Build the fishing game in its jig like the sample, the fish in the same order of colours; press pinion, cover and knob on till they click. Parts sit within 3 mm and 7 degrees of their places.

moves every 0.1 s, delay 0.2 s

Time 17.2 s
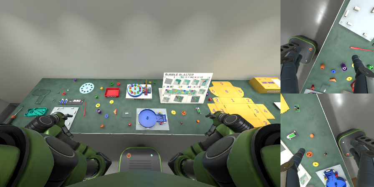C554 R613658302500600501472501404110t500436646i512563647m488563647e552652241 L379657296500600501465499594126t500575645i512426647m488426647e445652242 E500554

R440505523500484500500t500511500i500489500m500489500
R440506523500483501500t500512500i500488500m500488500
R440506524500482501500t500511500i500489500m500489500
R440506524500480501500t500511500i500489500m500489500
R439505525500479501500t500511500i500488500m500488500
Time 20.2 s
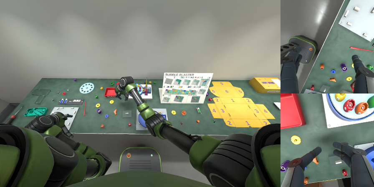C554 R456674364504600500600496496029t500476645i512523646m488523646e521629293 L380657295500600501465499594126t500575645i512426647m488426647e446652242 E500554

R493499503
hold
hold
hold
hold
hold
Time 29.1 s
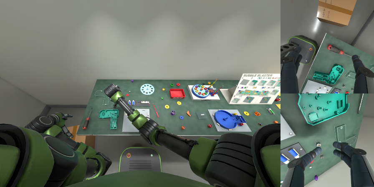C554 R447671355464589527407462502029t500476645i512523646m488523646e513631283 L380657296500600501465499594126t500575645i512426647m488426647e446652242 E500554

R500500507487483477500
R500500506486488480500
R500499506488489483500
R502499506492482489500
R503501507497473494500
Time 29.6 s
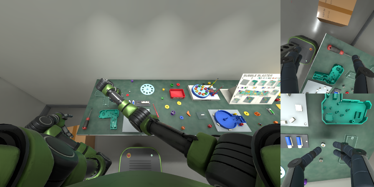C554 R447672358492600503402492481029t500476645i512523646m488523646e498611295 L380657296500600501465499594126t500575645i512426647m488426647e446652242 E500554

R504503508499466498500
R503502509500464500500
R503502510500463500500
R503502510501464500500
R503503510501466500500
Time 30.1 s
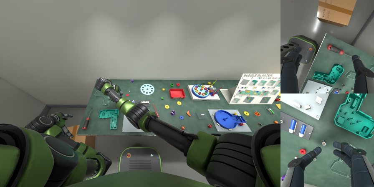C554 R448673362497600497421496438029t500476645i512523646m488523646e499612295 L380657296500600501465499594126t500575645i512426647m488426647e446652242 E500554

R503503509501470501500
R502502508501477501500
R502500505501485501500
R502500502500492500500
hold
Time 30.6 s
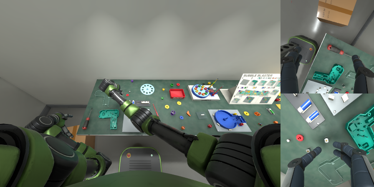C554 R448674366498600497453497412029t500476645i512523646m488523646e504618293 L380657296500600501465499594126t500575645i512426647m488426647e446652242 E500554

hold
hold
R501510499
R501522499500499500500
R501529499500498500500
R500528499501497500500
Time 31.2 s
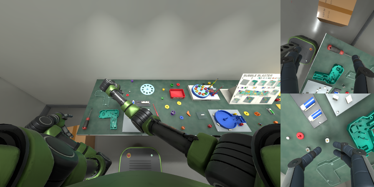C554 R448676367498600497456496410029t500476645i512523646m488523646e504618293 L380657296500600501465499594126t500575645i512426647m488426647e446652242 E500554

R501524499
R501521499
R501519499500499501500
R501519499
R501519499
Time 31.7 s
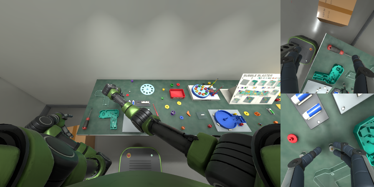C554 R448688367499600497459497409029t500476645i512523646m488523646e503617293 L380657296500600501465499594126t500575645i512426647m488426647e446652242 E500554

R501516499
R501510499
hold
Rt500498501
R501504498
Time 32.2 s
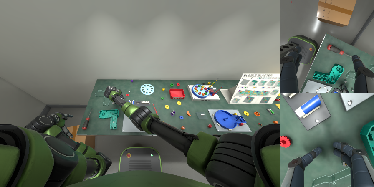C554 R448694367498600497459497409028t500478645i512523646m488523646e502615295 L380657296500600501465499594126t500575645i512426647m488426647e446652242 E500554

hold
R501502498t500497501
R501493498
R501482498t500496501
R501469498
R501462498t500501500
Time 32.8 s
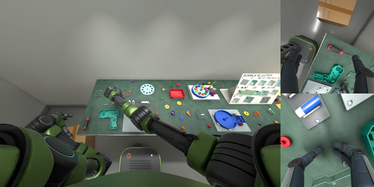C554 R448693367498600497459497409030t500476645i512523646m488523646e503616294 L380657296500600501465499594126t500575645i512426647m488426647e446652242 E500554

R502460498
R501460499
R501466499
R501473499
R501483499
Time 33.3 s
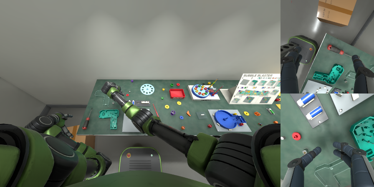C554 R448677367498600497459497409030t500476646i512523646m488523646e505619292 L380657296500600501465499594126t500575645i512426647m488426647e446652242 E500554

hold
hold
hold
hold
R500498495500506500500
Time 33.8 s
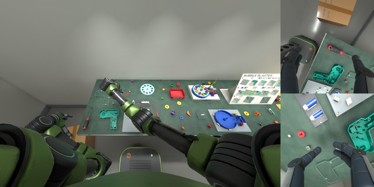C554 R448672367498600497459496409030t500476646i512523646m488523646e505619293 L380657296500600501465499594126t500575645i512426647m488426647e446652242 E500554

R498498492500513500500
R496497487500521500500
R494497485500528500500
R494497483500533500500
R494497484500535500500
R495497485500535500500
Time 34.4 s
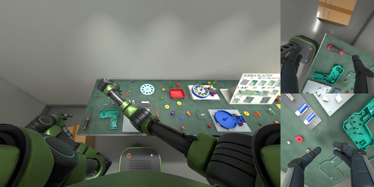C554 R446671363497600497436496423030t500476646i512523646m488523646e501615293 L380657296500600501465499594126t500575645i512426647m488426647e446652242 E500554

R495498485500535500500
R496498485502533503500
R496498485505530508500
R497500485509525516500
R498500486513521522500
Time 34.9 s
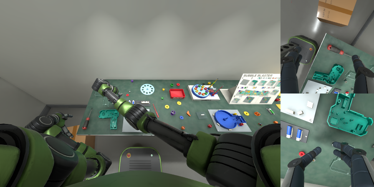C554 R444671356494600501406495465030t500476646i512523646m488523646e497611293 L380657296500600501465499594126t500575645i512426647m488426647e446652242 E500554

R500500486513520524500
R500499487510522524500
R499500488506525523500
R498501489502527522500
R498501489499528521500
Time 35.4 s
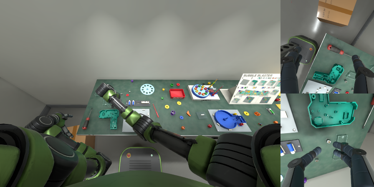C554 R442671351467591523406467496030t500476646i512523646m488523646e510630282 L380657296500600501465499594126t500575645i512426647m488426647e446652242 E500554

R498501490496529521500
R498500490494529520500
R498500491492530518500
R497500491490530515500
R497500491488530514500
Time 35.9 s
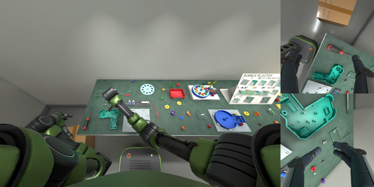C554 R440671347454580538427441535030t500476646i512523646m488523646e517637277 L380657296500600501465499594126t500575645i512426647m488426647e446652242 E500554

R497501491486530512500
R497501491484530510500
R497500491482530508500
R496500491481529506500
R496500491480529503500
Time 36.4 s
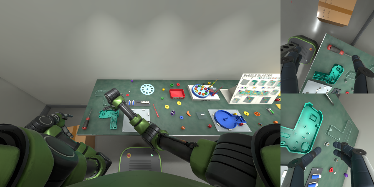C554 R438671344458580543464442573030t500476646i512523646m488523646e518637277 L380657296500600501465499594126t500575645i512426647m488426647e446652242 E500554

R496500491479528501500
R495500490477527498500
R495501489477526495500
R494501488477525490500
R493502487477523487500
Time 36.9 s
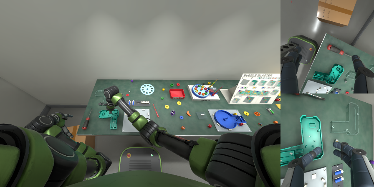C554 R437672340473591531502469595030t500476646i512523646m488523646e514632283 L380657296500600501465499594126t500575645i512426647m488426647e446652242 E500554

R492502486479521486500
R492502485483519486500
R494502487489516490500
R497502489495514495500
R499501493
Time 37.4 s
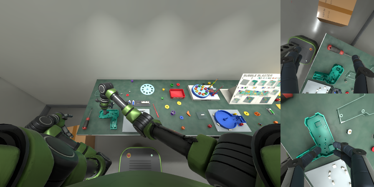C554 R434674333499600506531495595030t500476646i512523646m488523646e504621289 L380657296500600501465499594126t500575645i512426647m488426647e446652242 E500554

hold
hold
hold
B501500500
B508500500
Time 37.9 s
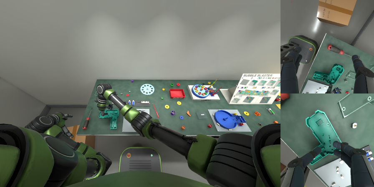C554 R433674331502600503540496592030t500476646i512523646m488523646e504622289 L380657296500600501465499594126t500575645i512426647m488426647e446652242 E500554

B520500499
B534501498
B544501497
B548501497
B545501497
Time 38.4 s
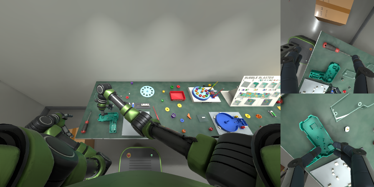C554 R433674332502600504540496592030t500476646i512523646m488523646e504622290 L380657296500600501465499594126t500575645i512426647m488426647e446652243 E500554

B538501497
R501497495 B526500498
B512500499
hold
hold
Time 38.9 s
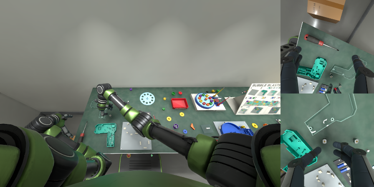C555 R433675330502600503540497592030t500476646i512523646m488523646e504622286 L380657294500600500465500594126t500575645i512426647m488426647e446652239 E500554

hold
hold
hold
hold
hold
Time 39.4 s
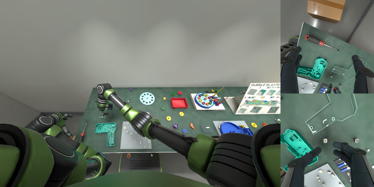C554 R433674332502600503540496592030t500476646i512523646m488523646e504621289 L380657296500600501465499594126t500575645i512426647m488426647e446652242 E500554

hold
hold
hold
hold
R500513497500503500500
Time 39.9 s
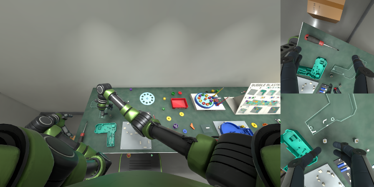C554 R433674331502600503540496592030t500476646i512523646m488523646e504622289 L380657296500600501465499594126t500575645i512426647m488426647e446652242 E500554

R500526494500506500500
R500535492500507500500
R500534494500507501500
R500530496
R500526498
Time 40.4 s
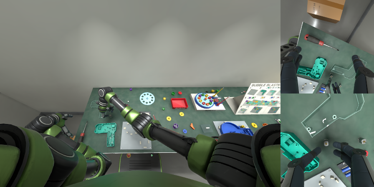C554 R433685330502600503547496588030t500476646i512523646m488523646e505623287 L380657296500600501465499594126t500575645i512426647m488426647e446652242 E500554

R501517498
hold
R501501499
hold
hold
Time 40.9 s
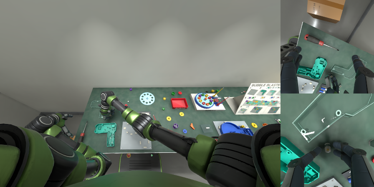C554 R432692329501600503548497588030t500476646i512523646m488523646e505624287 L380657296500600501465499594126t500575645i512426647m488426647e446652242 E500554

Rt500505500i500497501m500497501
Ri500496501m500496501
Rt500505500i500495500m500495500
Rt500505500i500494500m500494500
Rt500505500i500494500m500494500
Rt500505500i500494500m500494500
